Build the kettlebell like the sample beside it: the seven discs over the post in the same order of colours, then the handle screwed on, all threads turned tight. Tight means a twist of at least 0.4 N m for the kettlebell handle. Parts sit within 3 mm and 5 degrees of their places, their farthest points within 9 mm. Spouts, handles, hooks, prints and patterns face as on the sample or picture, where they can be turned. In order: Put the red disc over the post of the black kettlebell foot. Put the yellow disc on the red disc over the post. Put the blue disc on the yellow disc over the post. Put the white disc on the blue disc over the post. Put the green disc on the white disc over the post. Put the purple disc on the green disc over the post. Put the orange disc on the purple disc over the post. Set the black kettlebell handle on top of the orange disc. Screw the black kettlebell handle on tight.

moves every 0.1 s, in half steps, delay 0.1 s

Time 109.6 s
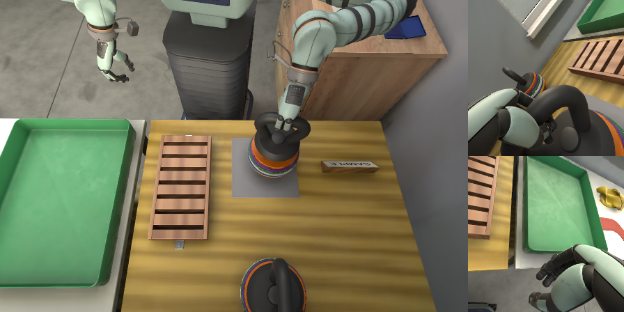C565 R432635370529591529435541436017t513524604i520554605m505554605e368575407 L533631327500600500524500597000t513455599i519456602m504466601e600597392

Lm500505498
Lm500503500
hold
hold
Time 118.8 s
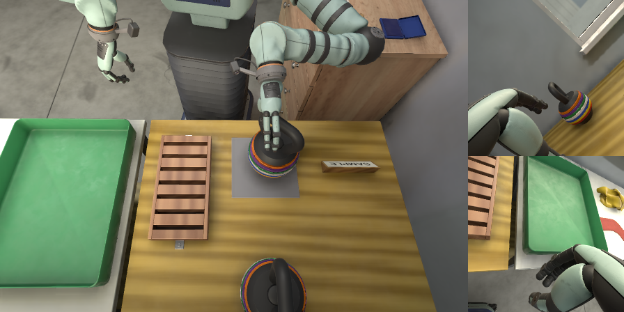C565 R432634371529591529435541436017t513524604i520554605m505554605e368575407 L525625322504588453493548588081t514508604i520414605m505410605e594615386

L574498523t499503499
L573496492t498502499
L567496464
L545498440t497501500
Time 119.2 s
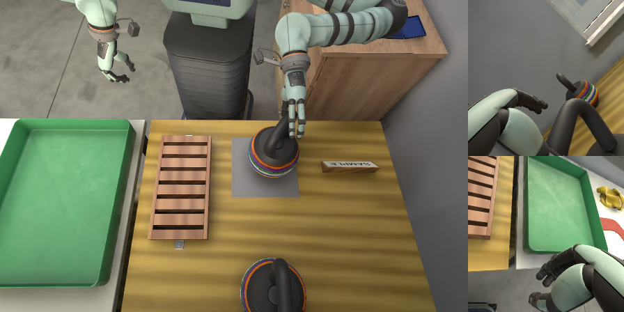C565 R432634371529591529435541436017t513524604i520554605m505554605e368575407 L541625324504588453493547588081t515512603i520413605m505410605e605605400

L520498429t497499500
L489498427
L462496435t499496501
L438496458
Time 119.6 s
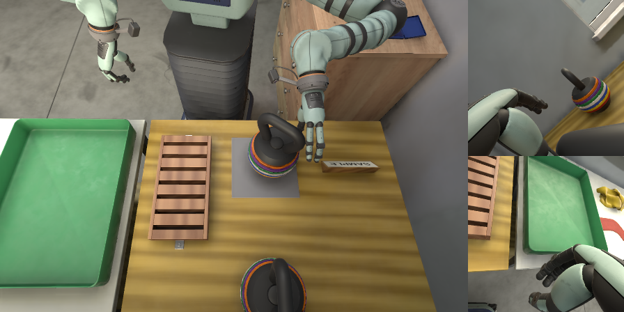C565 R432634371529591529435541436017t513524604i520554605m505554605e368575407 L543626309504589454492546588081t511513602i520413605m505410605e598613391

L422496484t501497501
L421496517t502499501
L431496545t503500501e464518469
L456496565t503501500
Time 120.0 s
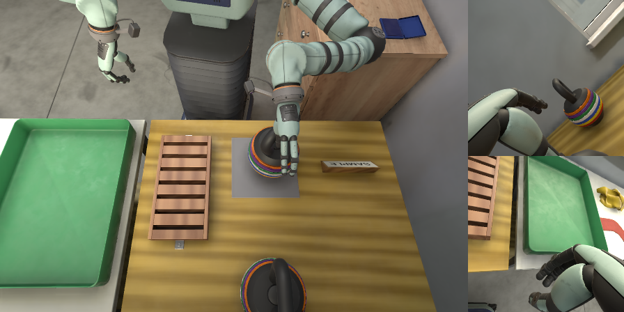C565 R432635371529591529435541436017t513524604i520554605m505554605e368575407 L529626306504588454493547588081t510509603i520413605m505410605e589618382

L481496578
L513496577
L542498566
L565500544t499502500
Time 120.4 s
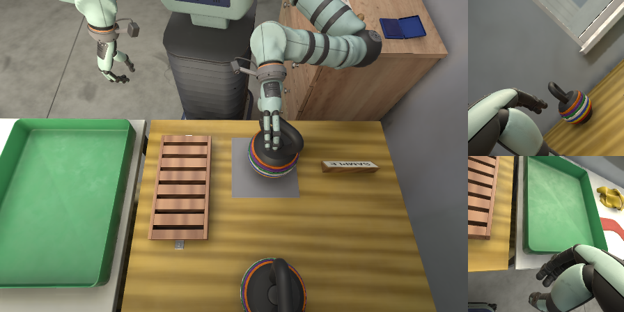C565 R432634371529591529435541436017t513524604i520554605m505554605e368575407 L526626323504588453493548588081t514509604i520413605m505410605e594618386

L577498520
L573498489t497502500
L564498461e530466541
L542496438e504492504
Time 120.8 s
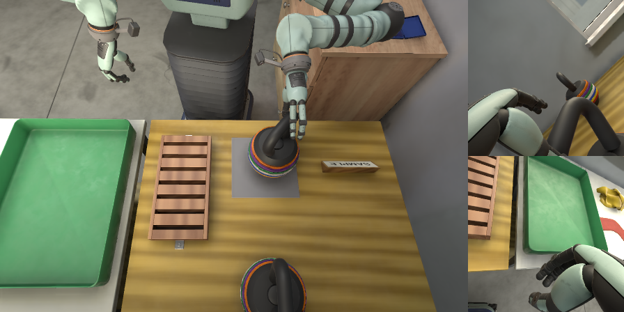C565 R432634371529591529435541436017t513524604i520554605m505554605e368575407 L541626324504588453493547588081t514511603i520412605m505410605e605608400

L516496427t497500500
L485498428
L457496438t498498501
L434496463t500497501
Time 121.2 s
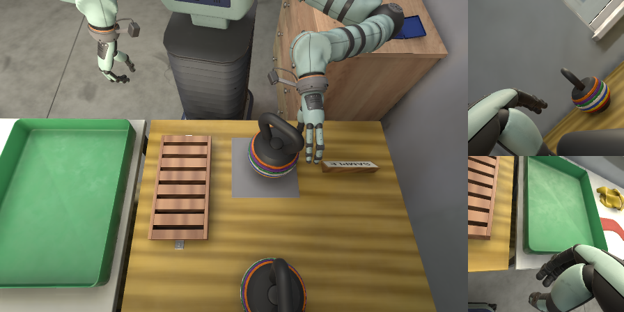C565 R432634371529591529435541436017t513524604i520554605m505554605e368575407 L543626308504589454492546588081t510513602i520412605m505410605e597615390

L420496489t502497501
L423496521t503498501
L435496546
L458496562t503500500
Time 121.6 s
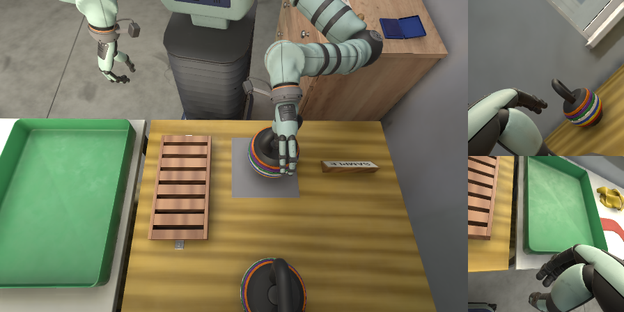C565 R432635371529591529435541436017t513524604i520554605m505554605e368575407 L527626308504588453493547588081t511510603i520412605m505410605e587621380

L481498570t501500500
L505498565t501502500e518496516
L520498554e528488526
L524498539
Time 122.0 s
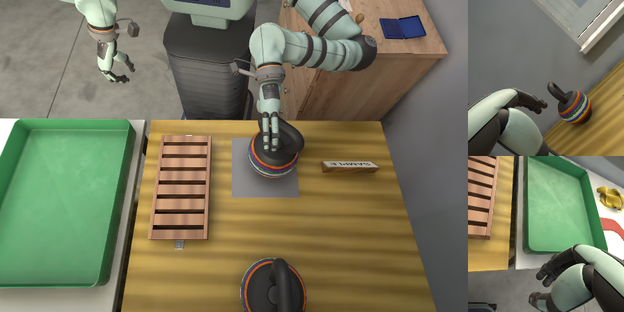C565 R432634371529591529435541436017t513524604i520554605m505554605e368575407 L524626321504588453493547588081t514509604i520412605m505410605e590621384

L521498525t499502500
L512498511t499501500
hold
hold
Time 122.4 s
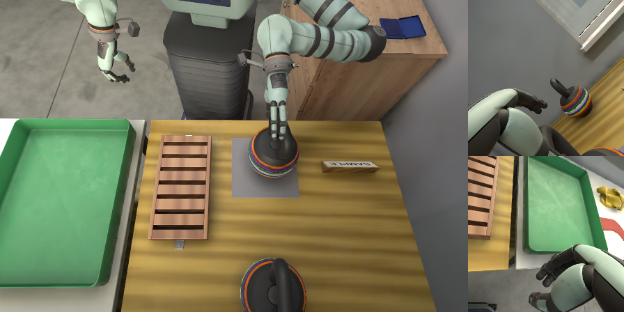C565 R432634371529591529435541436017t513524604i520554605m505554605e368575407 L528626326504588453493547588081t513510603i520412605m505410605e593620387

hold
L503498503501494501500t499495502i500503501m500503500
L503500503506486503500m500505500
L503504503510478507500t499496501
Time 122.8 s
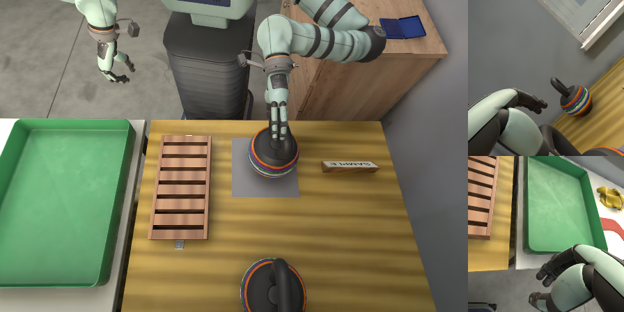C565 R432634371529591529435541436017t513524604i520554605m505554605e368575407 L528627326505589454489546588081t514509604i520414605m505411605e592621385

L504504501513472509500t500495501i500502500
L506504503513468509500t500484503i499508502m500508501
L506506503514468508500t500501500i500499500m500501500
L506508503514470508500t500496500i500497499m500504500e485466475
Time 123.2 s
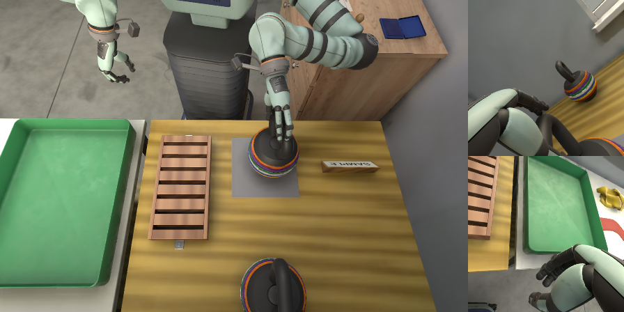C565 R432635371529591529435541436017t513524604i520554605m505554605e368575407 L529628326507593463470537588073t513502605i520419607m506415605e587622381

L506512503514470508500i500496499e494440478
L508514500516468509500t500497500e494432480
L511516500519468512500e492434485
L511520502520468513500e492434488
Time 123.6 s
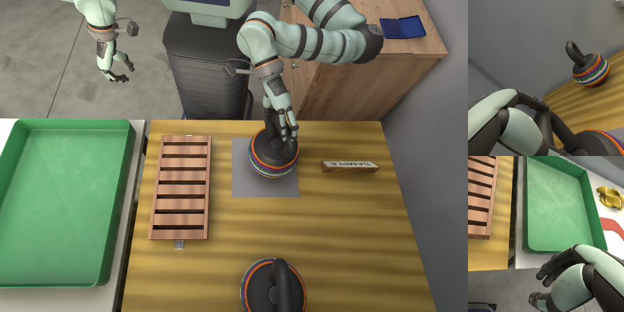C565 R431634371529591529435541436017t513524604i520554605m505554605e368575407 L530629326510596474446527580074t515498606i520417606m509406602e584606375

L513522504520468513500e493418493
L514524505520468513500e486402498
L517528508522468515500e483404503
L519530509523466516500
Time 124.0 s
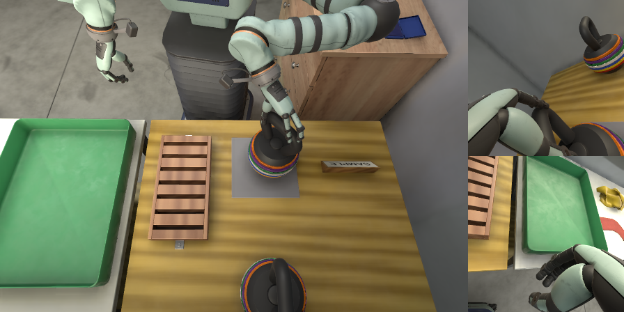C565 R431635371529591529435541436017t513524604i520554605m505554605e368575407 L531630325509598485427517567079t520499606i522416606m510400600e580584374

L520528511522466518500
L519530512518474516500e482454505
L517528514515488514500e496474507
L516526515513532509500e533514517
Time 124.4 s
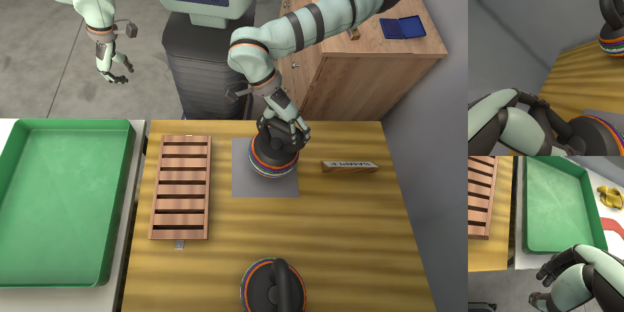C565 R431635371529591529435541436017t513524604i520554605m505554605e368575407 L532631325504600496414506552081t525504605i523416606m511396599e575572375

L513526515510576507500
L513522515506596505500t487492502
L515520514504600504500t486490503i498501501m495523507
L516520509504602504500t487489503i498502501m495524507
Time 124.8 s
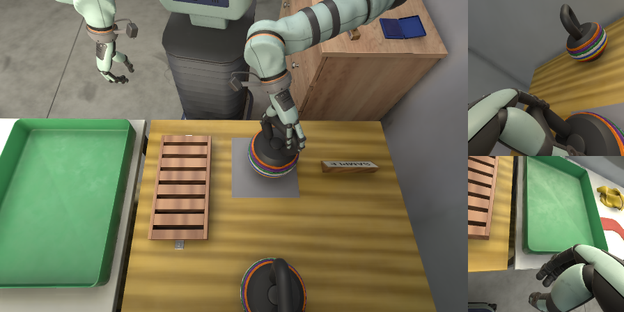C565 R431635371529591529435541436017t513524604i520554605m505554605e368575407 L532632325502600499455502589081t527506604i522416606m510396599e590579384

L516520507504602504500t487487503m495525507
L517518502503602503500t487486503i498503501
L517518499504602501500t487487502m495526507
L517516499504602501500t487488501i499502500m496526506
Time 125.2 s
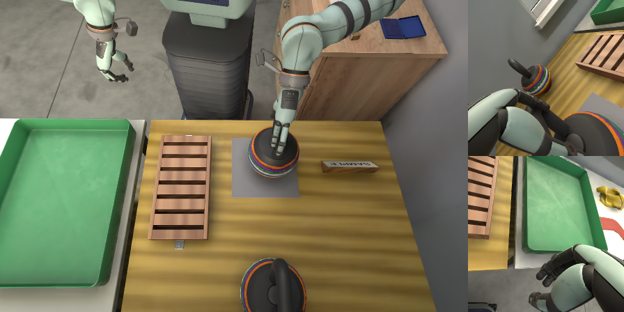C565 R431634371529591529435541436017t513524604i520554605m505554605e368575407 L531633326501600499530501595078t527499606i521419607m510396599e599582395

L517514497504600501500t487491501m496526506
L518512492503600500500t488491500i499502500m496526505
L517512491503600500500t488490500e480524462
L514512488503600500500t488489500i499502500m495526505e470526450
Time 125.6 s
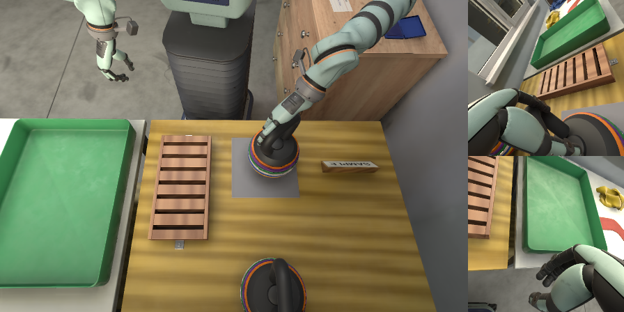C565 R431634372529591529435541436017t513524604i520554605m505554605e368575407 L531633328500600499588500548071t527494606i520422607m510399600e598585392

L511512485503600500500t488489501i499502501m495526505e458530439
L508512486503594497500m495526505
L505512486501588496500t487496501i500498500m495523505e444536434
L504512484503564497500t486497501e453540448
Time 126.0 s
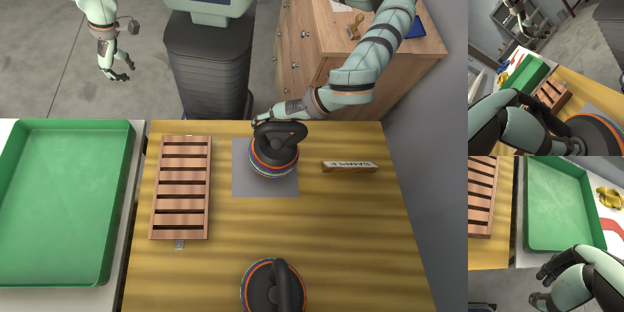C565 R432634372529591529435541436017t513524604i520554605m505554605e368575407 L532633328499600499597501477068t528491606i520422608m510401601e590591381

Lt487491500i499502500m496525504e474526473
L499512483501506496500t486489500
Lt486488500i499503500m496526504
Lt486492501i499500500m496525504
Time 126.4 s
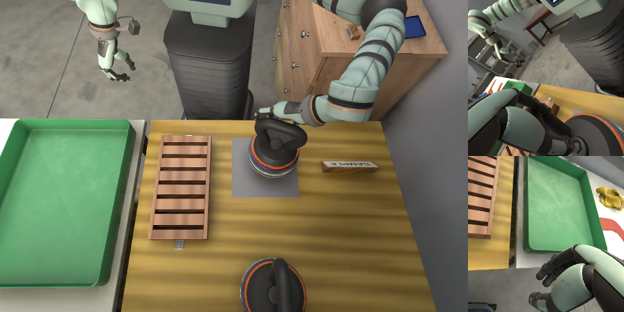C565 R432634372529591528435540436017t513524604i520554605m505554605e368575407 L533633328498600499591502458064t529490606i520425608m510401601e587594378

L501506490501496496500t486498501i500496499m496522504
L506496503501488496500t485502501i500494499m496520504
L509484508501484496500t486502501i500493499
L510474512501482496500t489500500i500495499m496520504
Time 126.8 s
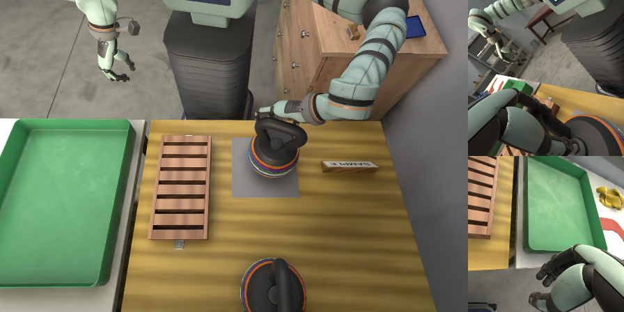C565 R432635371529591529435541436017t513524604i520554605m505554605e368575407 L533632329498600500593501463065t523491607i520424608m509402602e590593381

L510462510500478497500t493496500i500499500m496520503
L509454503499474499500t496490499i500503500m497520502
L503454491497470500500t498492500i500504501m498514501
L495458482497466500500t498501500i500501499m499504500
